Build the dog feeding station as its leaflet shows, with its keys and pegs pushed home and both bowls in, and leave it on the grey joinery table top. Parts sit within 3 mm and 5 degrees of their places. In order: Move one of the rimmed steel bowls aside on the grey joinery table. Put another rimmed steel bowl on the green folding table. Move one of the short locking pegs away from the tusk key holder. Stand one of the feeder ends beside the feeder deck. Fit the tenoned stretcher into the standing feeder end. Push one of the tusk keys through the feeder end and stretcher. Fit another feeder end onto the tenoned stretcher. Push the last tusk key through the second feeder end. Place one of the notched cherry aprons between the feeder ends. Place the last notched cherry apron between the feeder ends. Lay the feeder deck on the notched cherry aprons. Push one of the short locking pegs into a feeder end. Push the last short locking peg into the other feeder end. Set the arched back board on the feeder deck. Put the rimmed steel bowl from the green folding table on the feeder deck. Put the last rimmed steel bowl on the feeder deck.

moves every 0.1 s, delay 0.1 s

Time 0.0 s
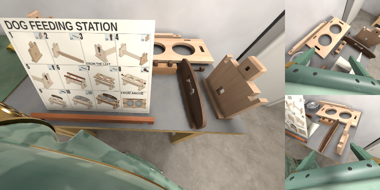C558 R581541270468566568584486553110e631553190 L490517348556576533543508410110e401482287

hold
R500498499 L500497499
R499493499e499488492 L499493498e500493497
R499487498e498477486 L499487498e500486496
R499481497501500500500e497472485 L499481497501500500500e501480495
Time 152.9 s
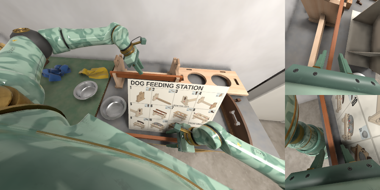C558 R536640269450587506511500599051e619584222 L504602357547588494489498401038e413547328

R496507500
R497504500
R498502500
hold
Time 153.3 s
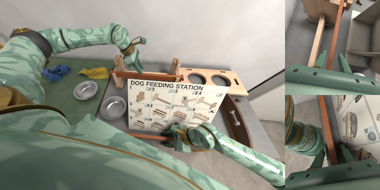C558 R535643270450587506511499599051e618585223 L504602357547588494489499401038e413547329

hold
R500500500500500500460
R500500500500500500460
R500500500500500500460
R500500500500500500479
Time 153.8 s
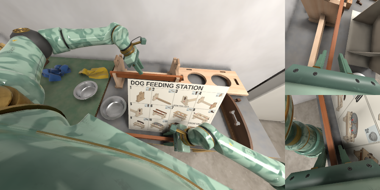C558 R534643270450587506511499599021e618585223 L504602357547588494489498401038e413547328

hold
hold
R500499500
R500494500
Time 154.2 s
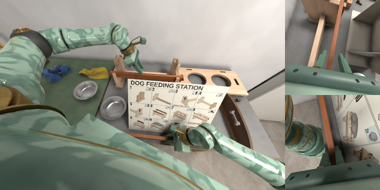C558 R534643270450587506511499599016e618585223 L504602357547588494489498401038e413547328

R500488500
R500482499
R499477499
R500478500
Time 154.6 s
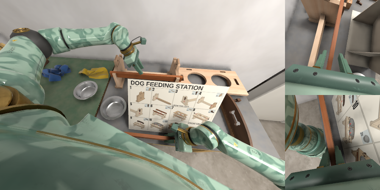C558 R534638270451587506511499599016e619584223 L504602357547588494489498401038e413547328

R500483500
R500489499
R500494499
hold
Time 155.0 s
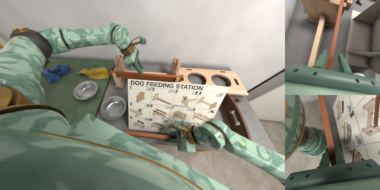C558 R534631270450587506511499599016e621581225 L504602357547588494489498401038e413547328

R500499500
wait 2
R503484503 L500486500
R507468506 L500473500
R510458507 L500475500
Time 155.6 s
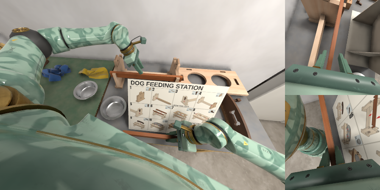C558 R535628270450587506511499599016e622580225 L504600357547588494489498401038e413546328

R511453508 L500484499
R512449510 L499492500
R512448510 L499497500
R512449510
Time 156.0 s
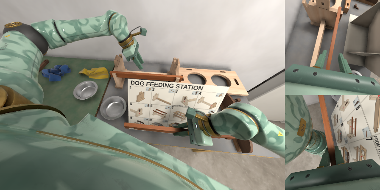C558 R540608274450587506511499599016e626569230 L504592357547588494489499401038e413543329

R512450510
R512450510
R512450510
R511452509
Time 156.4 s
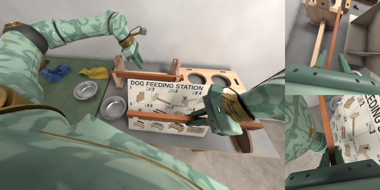C558 R545586278450587506511499599016e629558234 L504592357547588494489498401038e413543329

R509457508
R507466507
R505477505
R503486503
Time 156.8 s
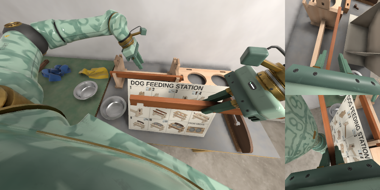C558 R550567282450586506511499599016e629547237 L504592357547588494489498401038e413543329

R502492501
hold
hold
hold
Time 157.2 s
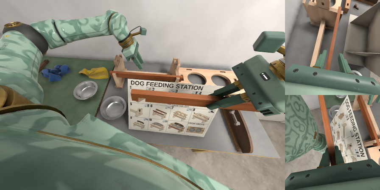C558 R551563283450586506511499599016e629545238 L504592357547588494489498401038e413543329

B500499503
B502498512
B504496524
B505493536
B507491547
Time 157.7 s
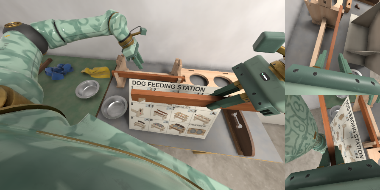C558 R551563283450586506511499599016e629545238 L504592357547588494489499401038e413543329

B509489558
B510488565
B510487569
B511486573
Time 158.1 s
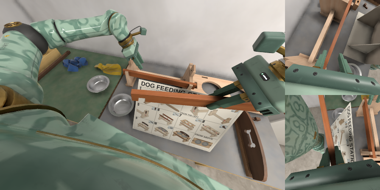C558 R551563283450586506511499599016e629545238 L504592357547588494489498401038e412543329

B511486576
B511487574
B511487569
B510488565
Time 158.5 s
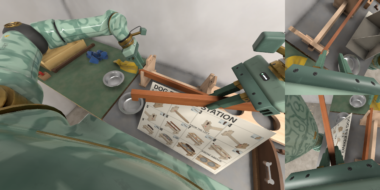C558 R551563283450586506511499599016e629545238 L504592357547588494489498401038e412543329

B508489557
B507491547
B505493536
B503495525
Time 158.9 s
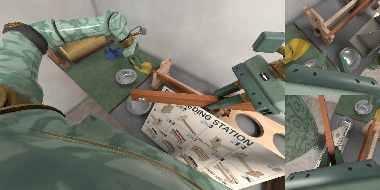C558 R551563283450586506511499599016e629545238 L504592357547588494489498401038e413543329

B502498511
hold
hold
hold
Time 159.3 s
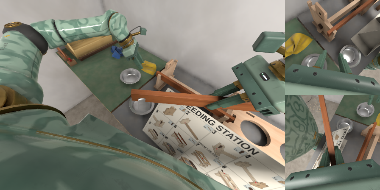C558 R551563283450586506511499599016e629545238 L504592357547588494489498401038e412543329

hold
R508505513500503500500
R516511527500507500500
R522515537500510500500
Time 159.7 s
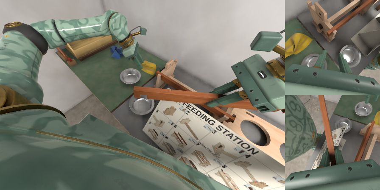C558 R553565287450586508514500599016e630546238 L504592357547588494489499401038e413543329

R525517542500511500500
R526519544501512499500
R527519545501512499500
R527518545500512500500
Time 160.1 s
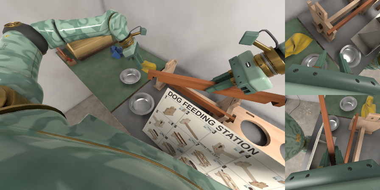C558 R564573305452587516531500595016e629548239 L504592357547588494489499401038e413543329

R527518545501512500500
R527519545501513499500
R527519545501513499500
R527518544501512499500
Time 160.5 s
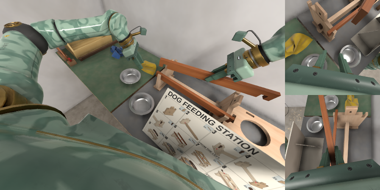C558 R576581325456587524547500588016e625550245 L504592357547588494489499401038e412543329

R527518545500512499500
R527518545501512499500
R526518543501512499500
R523520537501510500500
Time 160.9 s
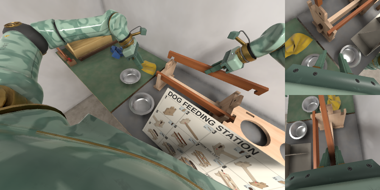C558 R588590344461587531562500579016e619551254 L504592357547588494489498401038e413543328

R518520529501508500500
R510518516501505499500
R503514505
R500508500
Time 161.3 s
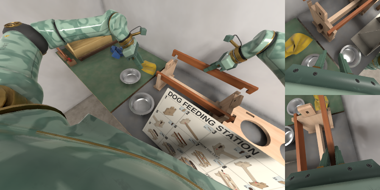C558 R595598354465587535569499572016e611553263 L504592357547588494489498401038e413543328

R499503499
hold
R500499500
hold
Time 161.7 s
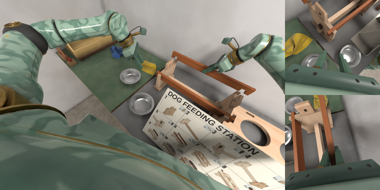C558 R595600354465587535569499572016e610554263 L504592357547588494489498401038e413543328

hold
R500503499500500501500
R500508499499500501500
R501510499499500501500
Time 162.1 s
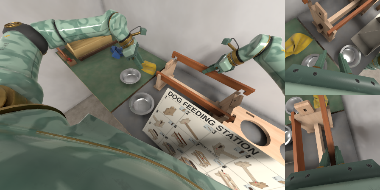C558 R595602354464587535569500572016e610555263 L504592357547588494489498401038e413543329

R500509499
R500508499
R500506499
R500503499
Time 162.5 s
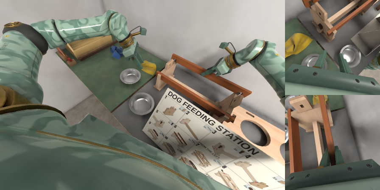C558 R595606354464587534569501572016e609557263 L504592357547588494489498401038e413543328

R500502500
hold
hold
hold
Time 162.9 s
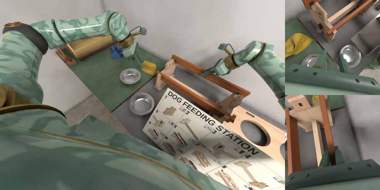C558 R595607354464587534569501572016e608557263 L504592357547588494489498401038e413543328

R500502499
R500505499
R500507499
R500506499
R499505499
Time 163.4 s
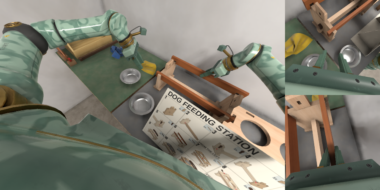C558 R595609354464587534569501572016e608558263 L504592357547588494489498401038e413543328

R499504499
R500503499
R500502499500500501500
hold
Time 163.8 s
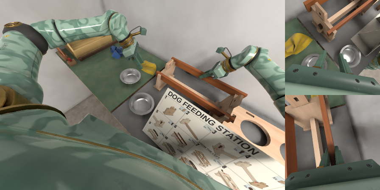C558 R595612354464587534569501572016e608559263 L504592357547588494489498401038e413543328

hold
hold
R499503500
R499506500
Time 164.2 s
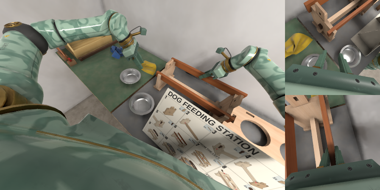C558 R595612354464587533569501572016e607559264 L504592357547588494489498401038e413543328

R499508499
R500508499501500501500
R499505499
R499503499
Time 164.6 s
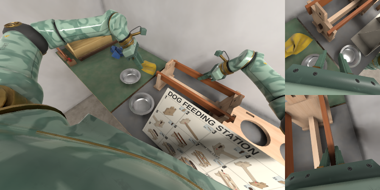C558 R595616354462586535569501572016e607561264 L504592357547588494489498401038e413543328

hold
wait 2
R500501499
R499500499499500500522
hold
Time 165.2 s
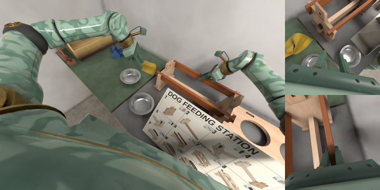C558 R595616354462586535569501572021e607562264 L504592357547588494489498401038e413543329

hold
hold
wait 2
R503493497
R507484494
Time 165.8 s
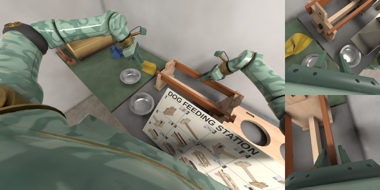C558 R595616354462586534569502572038e606561264 L504592357547588494489498401038e413543329

R511475489
R515470485500502500500
R520470478498506500500e524492477
R526470471495511500500
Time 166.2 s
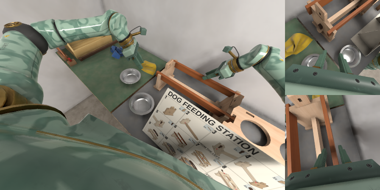C558 R599606350463586535570501571038e613558259 L504592357547588494489498401038e413543328

R529474467494515500500
R529476465493517500500
R530479463492517500500
R530482463493517500500
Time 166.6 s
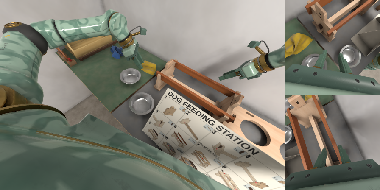C558 R612594336471589535584506554038e625553245 L504592357547588493489498401038e412543329

R531485462493517500500
R531488462492517500500
R533491461492518500500
R533495460493518499500
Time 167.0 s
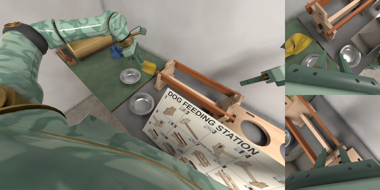C558 R625588320480593532595510530038e632548231 L504592357547588493489498401038e412543329

R532499459493517499500
R532502460492517500503
R531506461492517500500
R530511463493517500505
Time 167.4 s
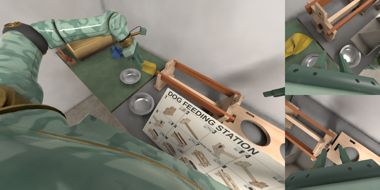C558 R640587302488596526599511502041e635545217 L504592357547588494489498401038e413543329

R529517464493517499500
R527520466493517499507
R525525468493518500500
R524529470493517500509
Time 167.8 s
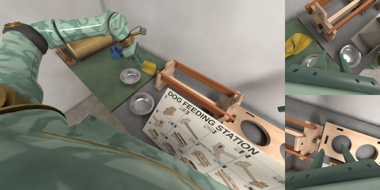C558 R652594286495598518596510475053e636545206 L504592357547588494489498401038e412543329

R522533471493517499500
R522536471493517499508
R522537472493517499500
R520536473493517499505
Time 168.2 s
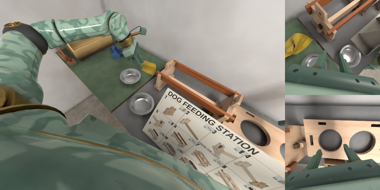C558 R663608273499600509586506449070e635548201 L504592357547588494489498401038e413543329

R517536477494514499500
R513532483496510499500
R507524490498506499500
R502516496
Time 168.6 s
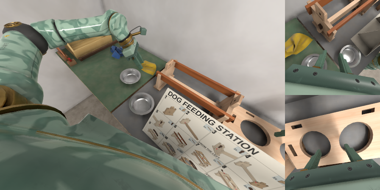C558 R670624263500600500573500432075e635552202 L504592357547588494489498401038e412543329

R500509499
R499504500500500500500
hold
hold
